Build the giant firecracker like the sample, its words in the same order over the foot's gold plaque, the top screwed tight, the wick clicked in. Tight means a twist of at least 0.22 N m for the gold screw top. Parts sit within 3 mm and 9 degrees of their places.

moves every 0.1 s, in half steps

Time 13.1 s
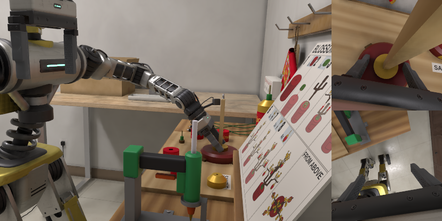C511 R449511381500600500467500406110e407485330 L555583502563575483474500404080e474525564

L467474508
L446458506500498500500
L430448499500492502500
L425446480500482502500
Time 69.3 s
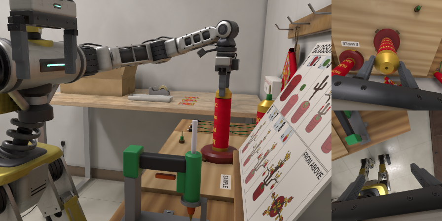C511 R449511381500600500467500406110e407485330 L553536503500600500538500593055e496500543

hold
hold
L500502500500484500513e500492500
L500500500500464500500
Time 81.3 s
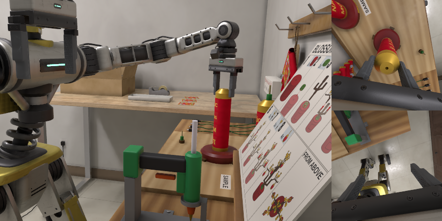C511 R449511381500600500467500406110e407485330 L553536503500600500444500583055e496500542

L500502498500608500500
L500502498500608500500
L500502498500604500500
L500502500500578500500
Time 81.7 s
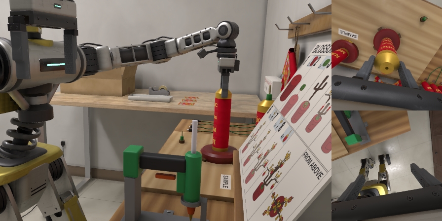C511 R449511381500600500467500406110e407485330 L553536503500600500512500599055e496500542

L500502500500548500500e500496500
L500502500500524500500
hold
hold
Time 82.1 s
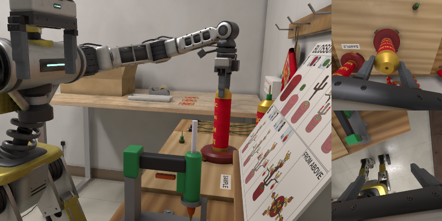C511 R449511381500600500467500406110e407485330 L553536503500600500543500590055e496500543

L500500500500484500513
L500500500500464500500
L500498500500432500500
L500498500500406500500
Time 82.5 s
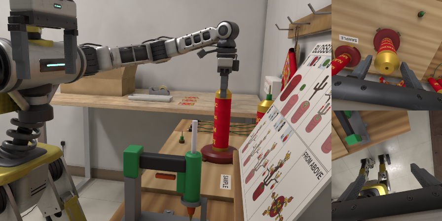C511 R449511381500600500467500406110e407485330 L553536503500600500516500599068e496500542

L500500500500394500500e496494502
L500500500500392500500
L500500500500392500500
L500500500500392500500
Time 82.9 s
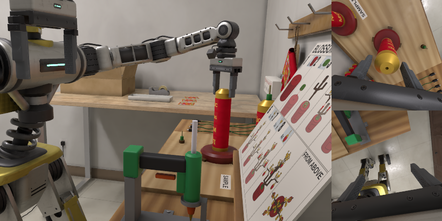C511 R449511381500600500467500406110e407485330 L553536503500600500439500579068e496499542

L500500500500392500500
L500500500500392500500e496494502
L500500500500392500500
L500498500500390500500
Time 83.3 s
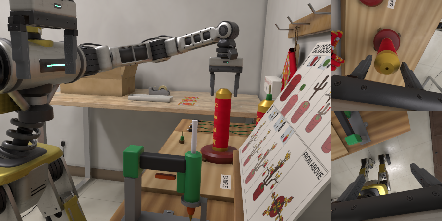C511 R449511381500600500467500406110e407485330 L553536503500600500402500519068e495499543

L500500500500390500500
L500500500500392500500e500496500
L500500500500392500500
L500500500500392500500
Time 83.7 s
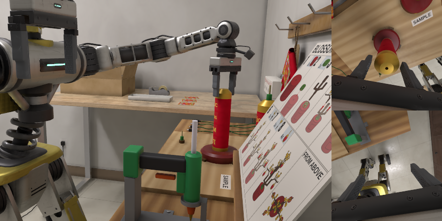C511 R449511381500600500467500406110e407485330 L553536503500600500427500432068e495499543

L500502500500392500500
L500500500498392500500e498496502
L500500500498392500500
L500500500500392500500
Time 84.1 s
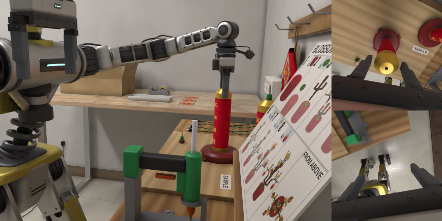C511 R449511381500600500467500406110e407485330 L553536503500600499501499400068e495498543

L500500500500392500500
L500500500500392500500e500496500
L500500500500392500500
L500500500500392500500
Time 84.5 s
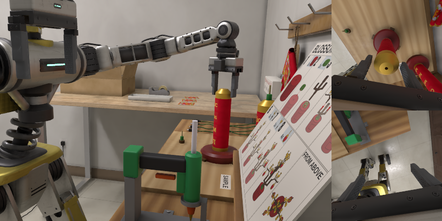C511 R449511381500600500467500406110e407485330 L553536503500600500567500426068e495498543

L500500500500392500500e496496502
L500500500500392500500
L500500500500392500500
L500500500500396500500
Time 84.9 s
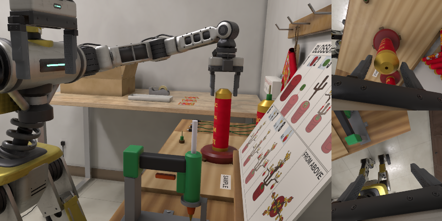C511 R449511381500600500467500406110e407485330 L553536503500600500600500510068e495498543

L500500500500422500500
L500500500500454500482e496494502
L500500500500492500500
L500500500500528498500
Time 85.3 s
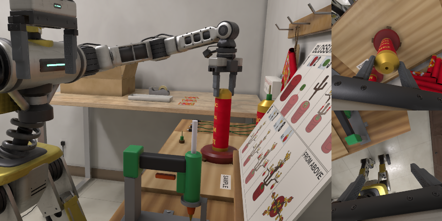C511 R449511381500600500467500406110e407485330 L553537503500600500589500545055e495497543

L500500500500564498500
L500500500500590500495
L500500500500602500500
L500500500500604500500e500498500
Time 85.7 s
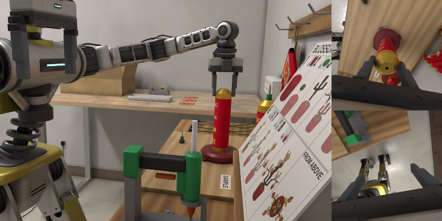C511 R449511381500600500467500406110e407485330 L553537503500600500600500495055e495499543

L500500500500604500500
L502500500500604500500
L502500500500602500500
L502500500500602500500e498496500
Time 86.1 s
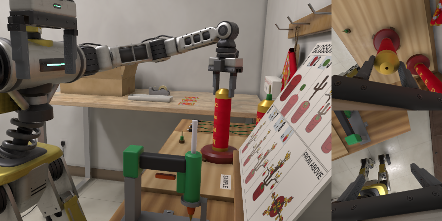C511 R448511381500600500467500406110e407485330 L552537503500600500559500419055e495499543

L502502500500604500500
L502502500500604500500
L502502500500604500500
L502502500500604500500
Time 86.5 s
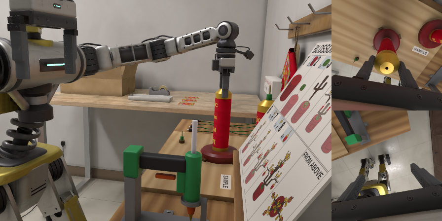C511 R448511381500600500467500406110e407485330 L552537503499600500484500401055e495499543

L502502500500604500500e502498498
L502502498500604498500
L502502498500604498500
L502502498500604500500
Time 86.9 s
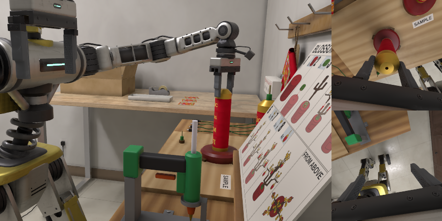C511 R449511381500600500467500406110e407485330 L552537503500600500419500442055e495499543

L502502498500604500500e498496500
L502502498500604500500
L500502498500604500500
L500502500500606500506
